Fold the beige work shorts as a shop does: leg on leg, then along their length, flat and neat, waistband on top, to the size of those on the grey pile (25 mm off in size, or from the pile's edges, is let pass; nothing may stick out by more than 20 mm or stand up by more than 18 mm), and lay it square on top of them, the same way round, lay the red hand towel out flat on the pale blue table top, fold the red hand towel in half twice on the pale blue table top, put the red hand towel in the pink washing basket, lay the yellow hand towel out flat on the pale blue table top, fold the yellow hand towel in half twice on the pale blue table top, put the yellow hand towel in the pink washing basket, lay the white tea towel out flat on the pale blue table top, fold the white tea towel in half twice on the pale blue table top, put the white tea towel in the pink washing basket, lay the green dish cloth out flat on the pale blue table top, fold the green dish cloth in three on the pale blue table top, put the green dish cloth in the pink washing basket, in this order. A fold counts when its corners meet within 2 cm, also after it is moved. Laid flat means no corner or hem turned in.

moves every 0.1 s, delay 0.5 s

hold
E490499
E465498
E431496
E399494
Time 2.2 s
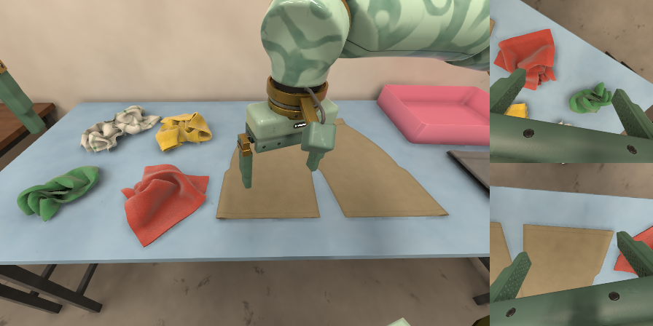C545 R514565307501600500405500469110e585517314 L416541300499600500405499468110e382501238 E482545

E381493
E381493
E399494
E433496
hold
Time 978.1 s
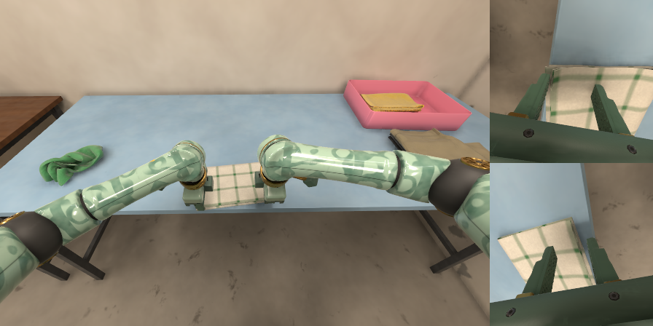C545 R515621340499597525501525403039e582562299 L467634340500598518499482598054e409582287 E500545

hold
hold
hold
L501494501499498500497
L501488504498495500492
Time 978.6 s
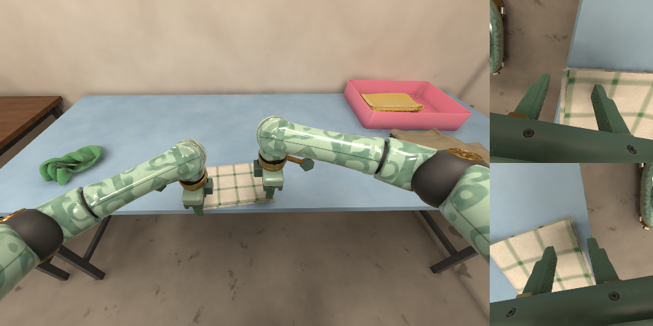C545 R515621342500599510501510401039e578561300 L467634336500599511499489599054e409582286 E500545

L501483509497492499500
L500481513496491499490
L500482516495494499500
L500485517496497499494
L499489515497499500500
L499492511497500500500
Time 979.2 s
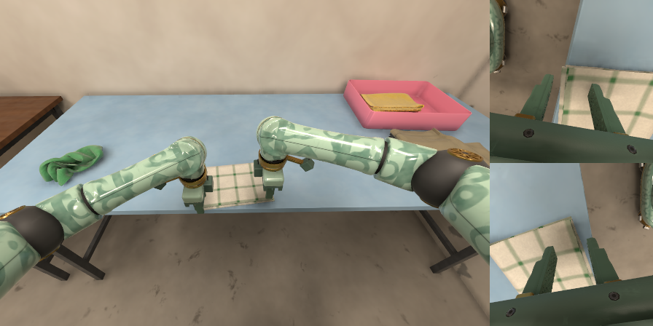C545 R515621342500599510501510401039e578561300 L467632337500600509496491600046e409580288 E500545

L499496506
hold
hold
hold
hold
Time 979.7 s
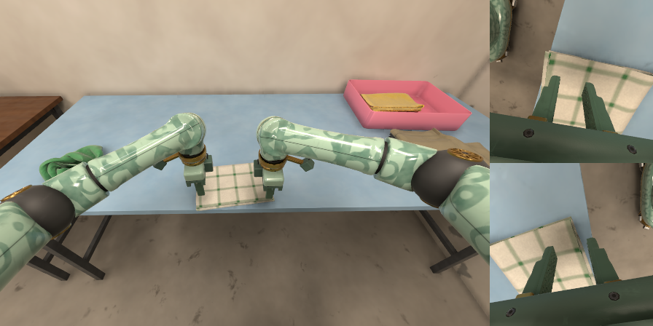C545 R515621342500599511501511401039e578561300 L467624345500600501487499599030e415573294 E500545

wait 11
R498501507498499500497 L500500502
R496503515497497500492 L500502505500501500500
R494508522495496499500 L501507507500502500500
R494512524493495499500 L501512507
R495517522494494500500 L501517506
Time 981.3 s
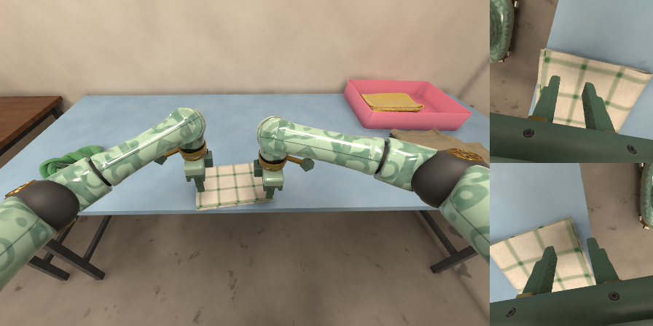C545 R515621342500599510501510401039e578561300 L467623346500600500487500599030e416573295 E500545

R497521518497495500500 L500519505
R498521512499496500500 L500519503501499500500
R499517507500497500500 L500517501501498500500
R500510503 L499510500
hold
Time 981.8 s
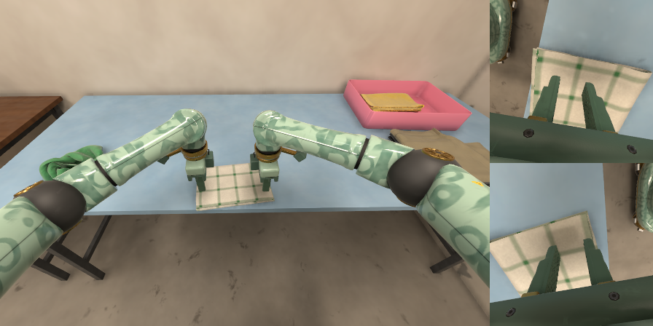C545 R513625352500600502508502400031e564563302 L467627349500600500489500599030e420574295 E500545

hold
hold
hold
R500500500 L500500499
R500501500 L500501499
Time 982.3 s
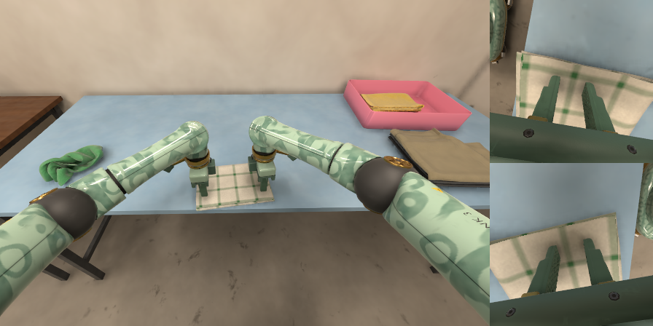C545 R512634357500600499513499401031e556566301 L467635351500600500487500599030e421577294 E500545

R500502499 L500502500
R500502499 L500502500
R500502499 L501502499
R500502499
R500502500
R500502500500500500497 L500501500
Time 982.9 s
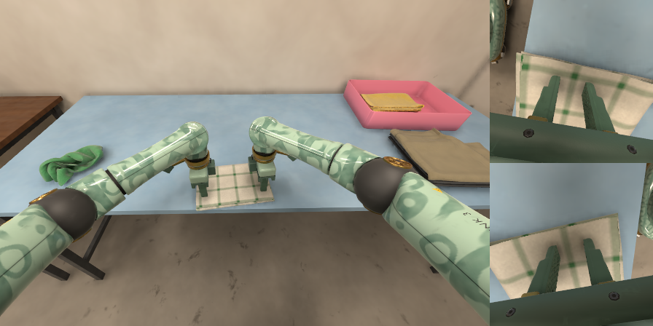C545 R512634357500600500513500401031e556566301 L467635351500600500487500599030e421577294 E500545

hold
hold
hold
hold
L500501499
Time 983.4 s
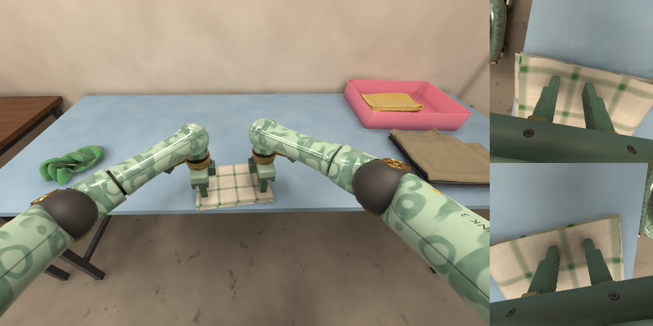C545 R512635357500600500513500401031e556567301 L467636351500600501487499599030e422578294 E500545

R501502498 L501501498
R501502496500501500500 L501502497499501500500
R501502493500502500500 L501502496499502500500
R502502492500502499500 L501501495500502500500
R502502492500502499500 L501501495500502500500
R502502492500502500500 L501502496
R502502492 L501502496500502500500
R502502492499502500500 L501501495500502500500
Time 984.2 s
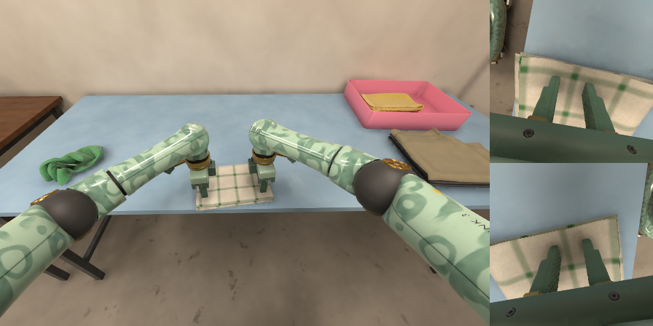C545 R512635356500600500512500401029e558567301 L467636350500600500488500599030e422578294 E500545

R502502492 L501502495499502500500
R502502492500502500500 L501502495499502500500
R502502492500502500500 L501502495500502500500
R502502492500502500500 L501502494500502500500
R502502492500502499500 L501501495
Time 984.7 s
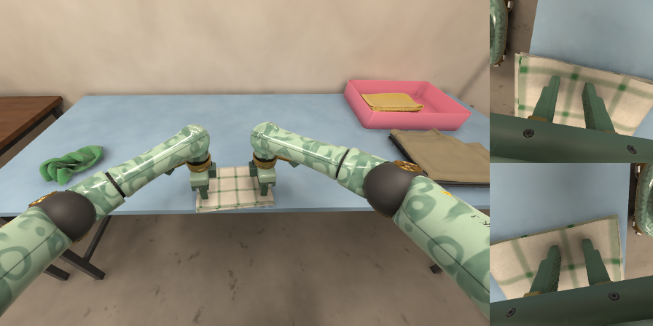C545 R513635353500600500509501400028e562568301 L468636349500600501492499600030e420579293 E500545

R502502492 L501502495499502500500
R501502492499502500500 L501502495
R501502492499502500500 L501502494500502500500
R502502492500502500500 L501502495500502500500
R502502493 L501502495
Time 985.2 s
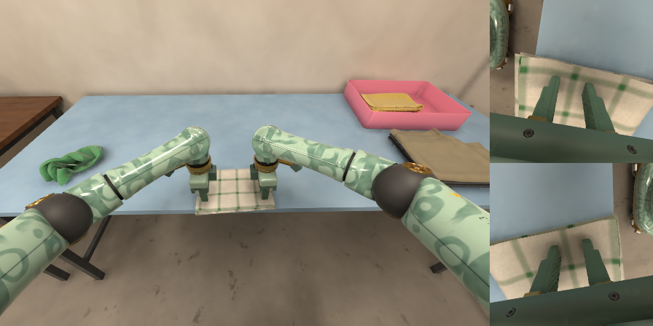C545 R513635349500600501505501400028e566568300 L468636346500600501495499600030e419579293 E500545

R502502494500501500500 L501502496499501500500
R501502496
L500502498
hold
hold
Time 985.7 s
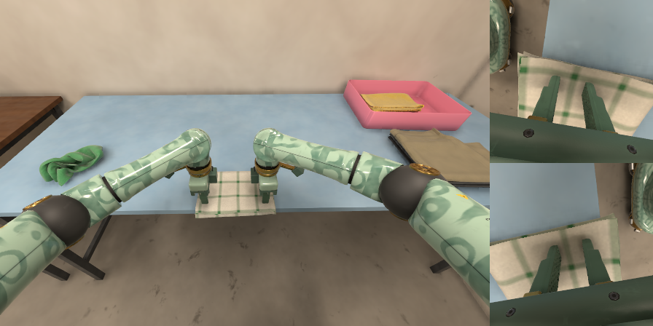C545 R514635346500600500502500400028e569569300 L469636345499600501498499600030e418580292 E500545

hold
R501494498499500499504 L500494498500501499503
R501486498500501499508 L500487497500501499507
R501480498503501500500 L500482496502500499500
R501480495506500500503 L500481494505500500503
R501484491511500500500 L499484491510500500500
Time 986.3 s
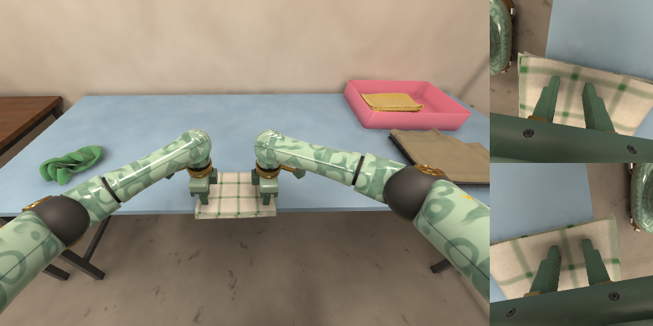C545 R514635345500600500501500400028e570569300 L469636344499600500499500600030e418580292 E500545

R501488487514500500504 L498489486514500501504
R501491481516500500500 L498492481516500501500
R501492478516500500503 L498493478517500500503
R501493477516500500500 L498494478516500500500
R501494477516499500504 L498495479516500501503
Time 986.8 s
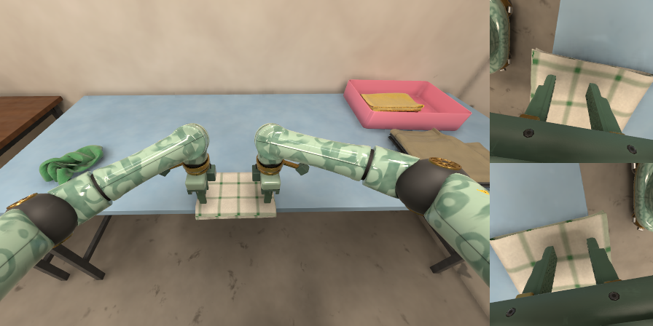C545 R515627342500600509500509400039e576565300 L469628341500600508499492600040e412578291 E500545

R501496481516499500500 L498496482516500501500
R500497485516500500500 L499497485516500500500
R500498489516500500500 L500500489516501500500
R500501492516500500500 L500503493516500501503
R500505494517500500500 L500506494516500501500
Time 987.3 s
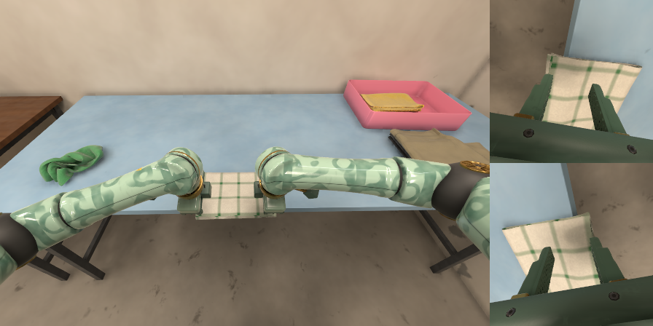C545 R515623331500593538501538407050e586565297 L468624330500593538499462593050e401581282 E500545

R499508494517499500503 L500508494517500501500
R499509494516499501500 L499510495517500501500
R500510495516500501504 L500511496517500500500
R500511496517500500500 L500512497516500500500
R499512496517500500500 L500512497517500501503
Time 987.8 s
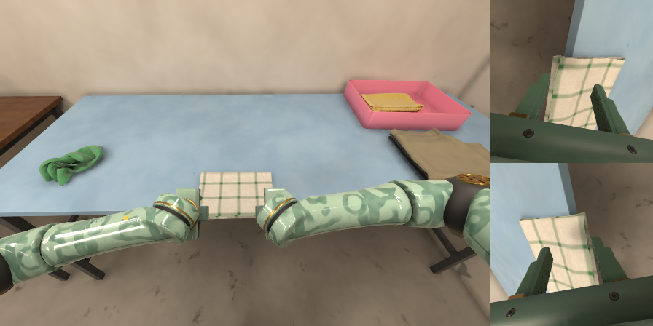C545 R516623326501577564501564423050e587571294 L468625325500577563499437577053e397587274 E500545

R499511497517500500500e492516493 L500511498517500501500
R500510498516500500500 L500510499517500500500
R500510499516499500500 L500510500517501500500
R500511499516499500500 L500510499516501501500
R500509498513500500500 L500508499513500501500
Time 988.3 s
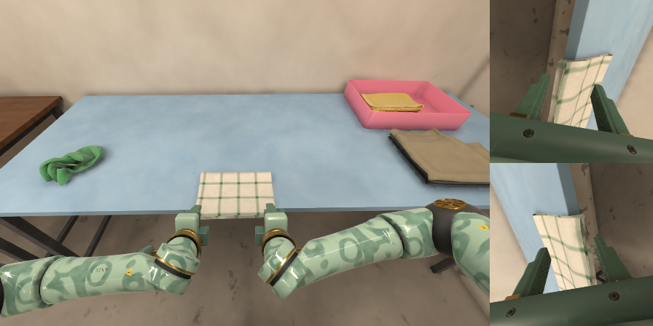C545 R516628323500557582501582443056e585580290 L467630323500557582499418557053e396592268 E500545

R499506498509500500500 L500506499510500500500
R500503500505500500500
R500501500
L500500500500500500500
hold
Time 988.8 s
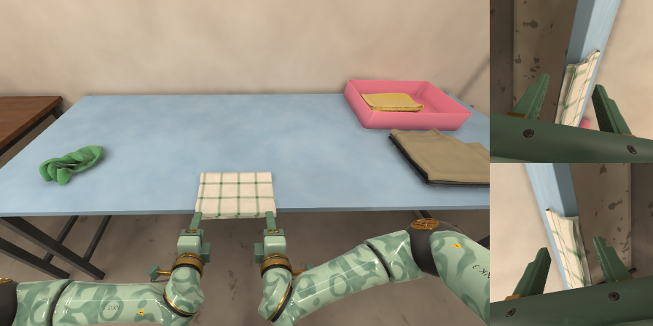C545 R515635323500529596501596471056e580590284 L468636322499529596500404529056e399598262 E500545

hold
R501500503501500500500 L500500503501500500500
R502501507503500500503 L500500506503500500503
R502501511504499501500 L500501510504500501500
R502500515504499501500 L500500513504500501500
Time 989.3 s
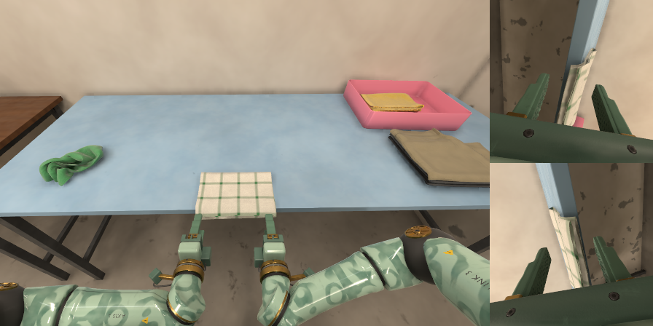C545 R515636323500525597501597475056e579591283 L468637322500524597499403524056e400599262 E500545

R501499518504500500500e495493509 L500499517504500500500e505497511
R500499519503500500497 L499499519503500500497
R500499517502500500500 L499499517502500500500
R500499512502500500489 L500498513502500500488
R500496505 L500496506
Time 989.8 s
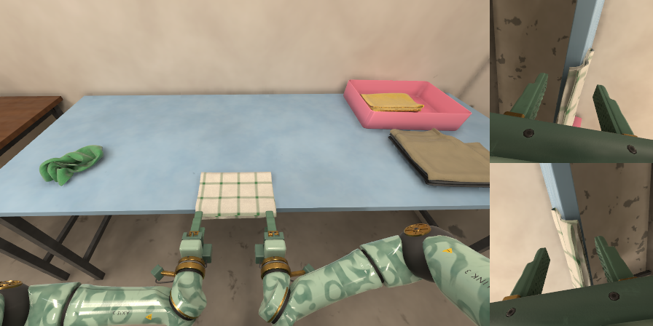C545 R516636328499520598500598480059e579590285 L468638326499520598500402520059e401599263 E500545

R500494500500500500489 L500494501500500500489
R500494498 L500493498500500500500
R500494498501500500494 L500494498501500500495
R500495499 L500496499
R500497499501500500500 L500497499501500500500
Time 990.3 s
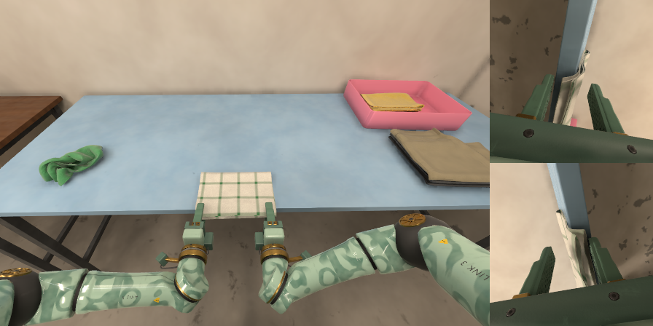C545 R516635335499515599500599485044e577587287 L468637334499515599500401515044e403597267 E500545

hold
hold
hold
hold
R501502500501500500489 L501502499501500500489
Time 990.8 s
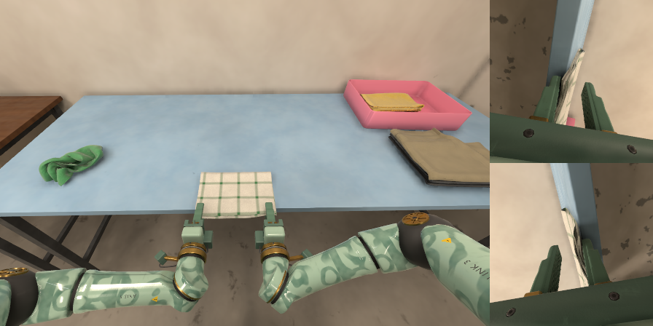C545 R516633334499515599500599485027e578587287 L467634333499515599500401515029e402597267 E500545

R501504500 L501504499
R500503499
hold
hold
hold
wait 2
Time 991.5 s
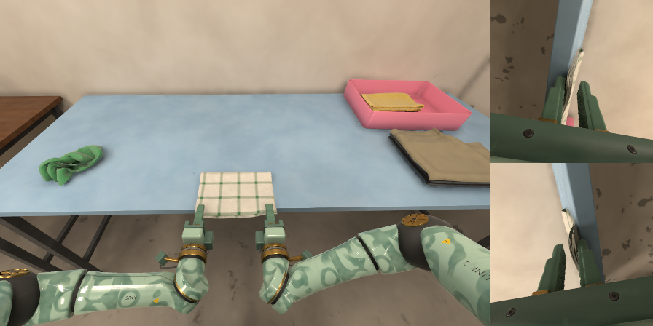C545 R517634334499514599500599486016e577588287 L468635333499513599500401513018e403598267 E500545

R500501500500500500483 L499501499500499500483
R500503500 L499503499
hold
L500501499499500500500
hold
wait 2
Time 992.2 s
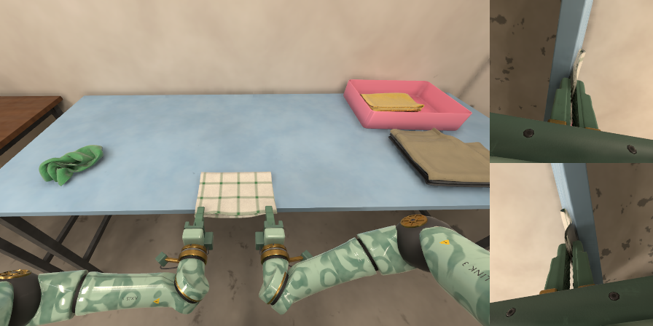C545 R516634334499514599500599486004e577588287 L467636333499513599500401513005e403598266 E500545

R499493501496501499500 L500494501496500500500
R499485503492501499500e506484510 L500487503492500499500
R501477506488501500500e511475514 L500478507488500499500e489484511
R501472508485500500500e514471514 L501471509485500500500e489481514
R501469510485500500500e514470513 L502468510485500500500e492482514
R501468510486501500500e511470512 L502468510486500500500e495484513
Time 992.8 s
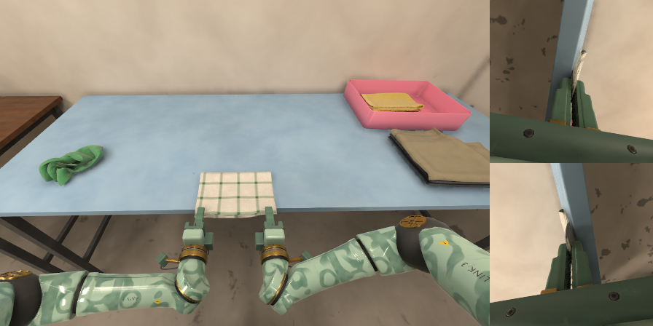C545 R516635334499514599500599486004e577588287 L467636333499514599500401514005e403598266 E500545

R501468512488501500500 L503469511488500499500e498485514
R501468513489500500500 L503468513489500499500
R503469514490500499500 L504468514489500500500
R504469515490500499500 L504468514490500500500
R504469515490500500500e507468506 L503468514490500499500
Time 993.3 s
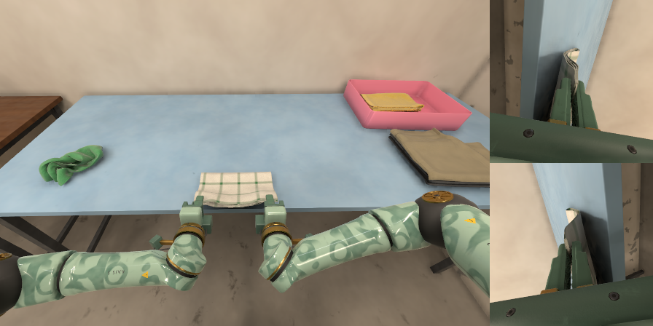C545 R516621338500537593500593463004e584573294 L468623337499537593500407537005e398589273 E500545

R504469515490501500500 L503468514490500499500e507480519
R503469514490501500500 L503468513490500500500
R503468513491500500500 L503468513491500500500
R504467513492500500500 L503468512492500499500
R504467513492500500500 L503467512492500499500
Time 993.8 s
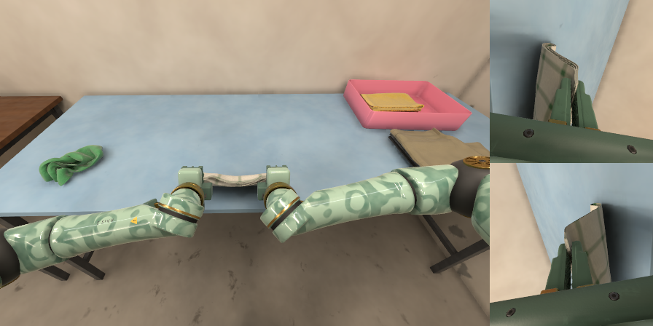C545 R517604345500555584501584445004e588557298 L469606344499554584500416554005e400582281 E500545

R503467512492500500500 L503466512492500500500
R503467512492500500500 L504466512492500500500
R503467512492501500500 L504467511492500500500
R503468511493501500500 L503467510493500499500
R503474509494500500500 L503473508494500499500
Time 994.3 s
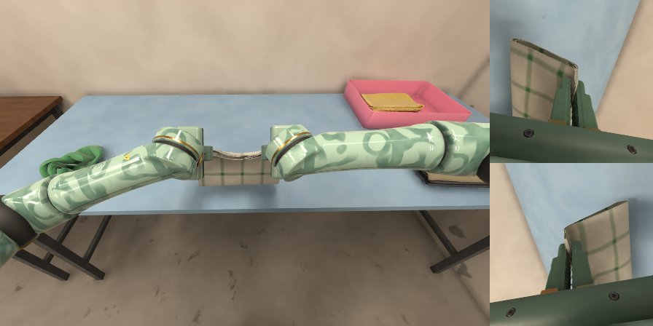C545 R519587353500568574501574432004e590543299 L471589352500567574499426567005e405571291 E500545

R502481506496500500500 L502480506496500500500
R501490503 L501490503498500500500
hold
L500499499
R501499499
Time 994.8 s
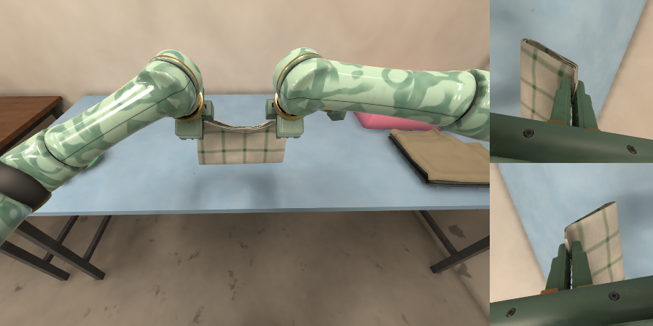C545 R520570359500577564500564423004e588532299 L472572358500577564499436577005e411558298 E500545

R501499499
R500499499499500500500
hold
hold
hold
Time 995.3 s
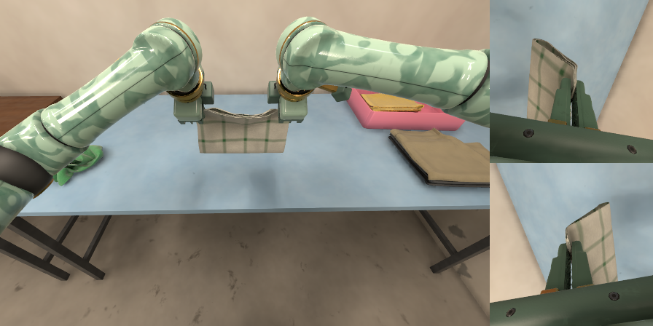C545 R521567360500579562500562421004e588531300 L473568359500579561499439579005e412555299 E500545

B501497500
B503494500
B505491500
B506489500
B507486500
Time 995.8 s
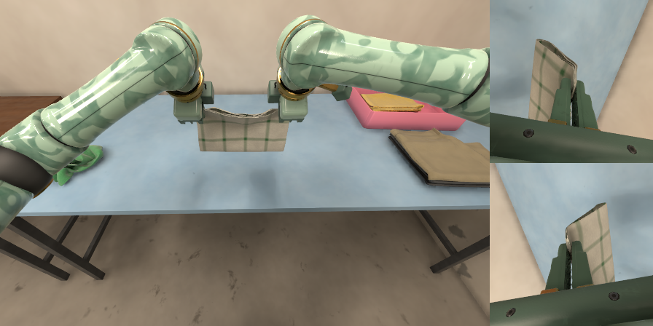C545 R521566360500579561500561421004e588531300 L473568359500579562499438579005e412555299 E500545

B509484501
B510481501
B511478500
R501500500 B513475500
B514473500
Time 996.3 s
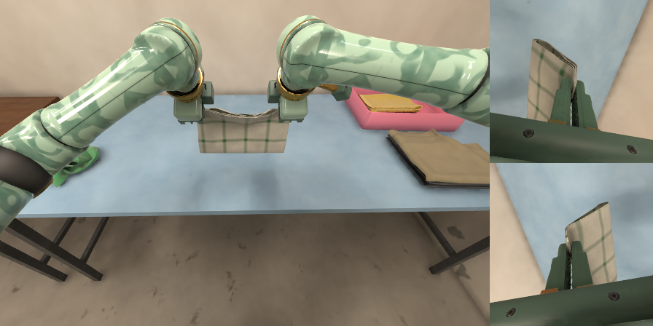C545 R521566360500579561500561421004e588531300 L473568359500579561499439579005e413555300 E500545

B515471501
B516469501
B517467501
B518465500
B520463500
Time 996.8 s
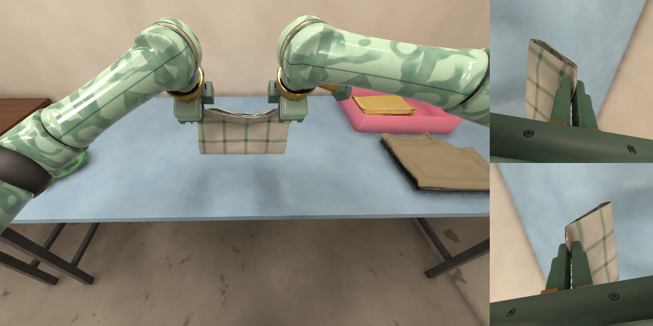C545 R521566360500579561500561421004e589531301 L473568359500579562499438579005e414555300 E500545

B521461500
B521459501
B522457501
B523456501
B523456500
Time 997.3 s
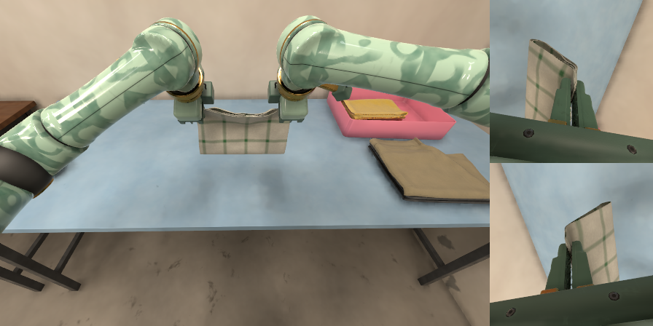C545 R521566360500579561500561421004e590531301 L473568359500579562499438579005e415555301 E500545

B524454501
B525453501
B525452501
B525452500
B525452501
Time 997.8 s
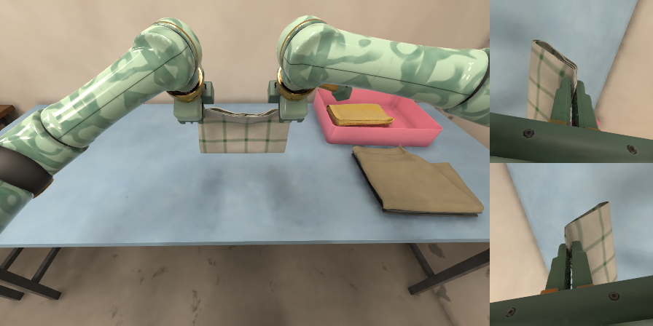C545 R521566360500579561500561421004e590531301 L473568359500579562499438579005e415555301 E500545

B526451501
B526451501
B525451500
B525451501
B525452501
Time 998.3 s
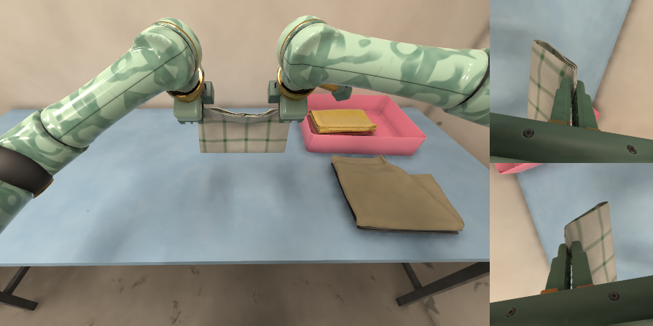C545 R521566360500579561500561421004e590531301 L473568359500579562499438579005e415555301 E500545

B525452501
B525452500
B524454501
B524455501
B523456501
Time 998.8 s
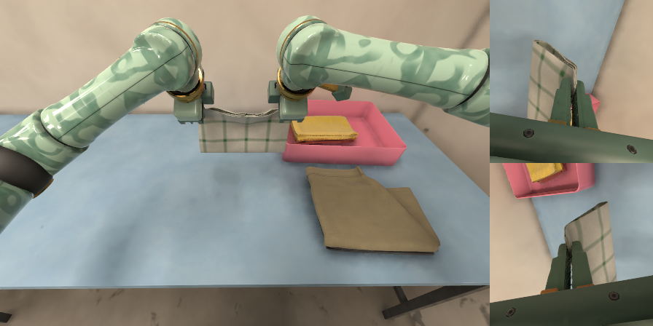C545 R521566360500579561500561421004e590531301 L473568359500579562499438579005e415555301 E500545

B522457500
B521458500
B521460501
B520462501
B519464501
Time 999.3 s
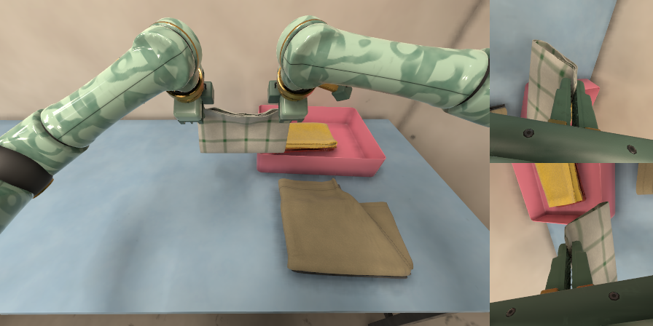C545 R521566360500579561500561421004e590531301 L473568359500579562499438579005e415555301 E500545

B518466500
B517468500
B516470500
B514472501
B513474501
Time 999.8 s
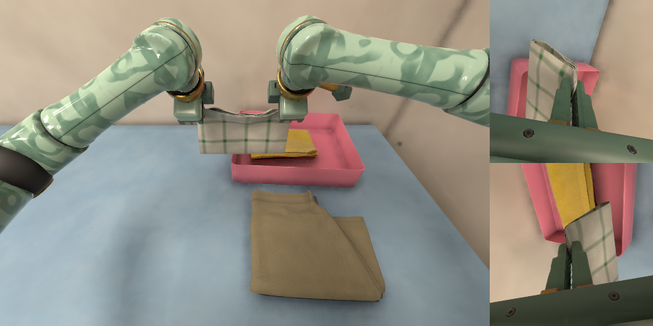C545 R521567360500579561500561421004e589531300 L473568359500579561499439579005e414555300 E500545

B512477500
B511480500
B509482500
B508485501
B507488500
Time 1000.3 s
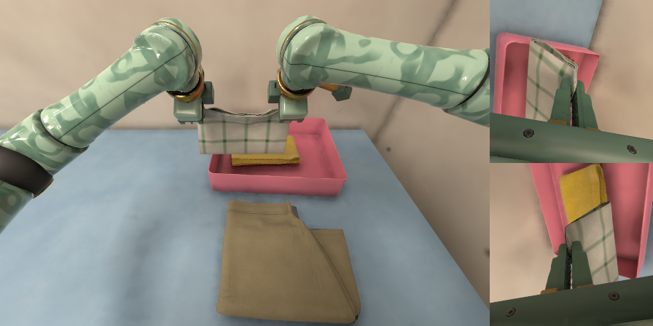C545 R521567360500579561500561421004e589531300 L473568359500579561499439579005e414555300 E500545

B505490500
B503493500
B502496500
hold
hold
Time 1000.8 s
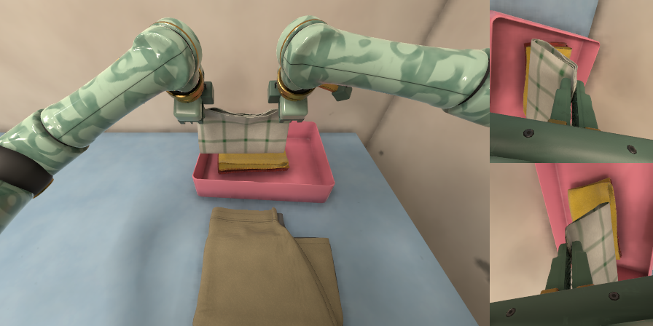C545 R521567360500579561500561421004e588531300 L473568359500579562499438579005e413555300 E500545

hold
hold
hold
hold
hold
